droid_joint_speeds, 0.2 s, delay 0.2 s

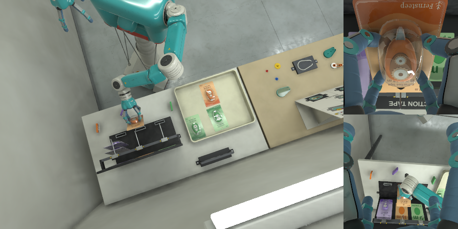R joints 149 41 -84 67 142 -115 -22, 333 -69 497, 0 0 -100, 0 100 0, 126, tips 0 -73 123, 72 0 123, 0 72 123, -72 0 123. L joints 107 43 -107 96 53 -88 77, 616 249 140, 65 55 -53, -74 30 -61, 61, tips 0 37 122, 38 0 123, 0 -37 123, -37 0 122. Torso joints 335. Base. Camera 662 488 1201, -14 -5 -99, -38 93 0

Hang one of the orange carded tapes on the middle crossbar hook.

[0.00, 0.00, 0.00, 0.00, 0.00, 0.00, 0.00, 0.00, 0.000, 0.000, 0.000, 0.000, 0.000, 0.000, 0.000, 0.000, 0.000, 0.000, 0.000, 0.000, 0.12, 0.06, 0.05, -0.03, 0.06, -0.04, -0.18, 0.63, 0.000, 0.000, 0.000, 0.000, 0.000, 0.000, 0.000, 0.000, 0.000, 0.000, 0.000, 0.000, 0.000, 0.000, 0.000, 0.00]
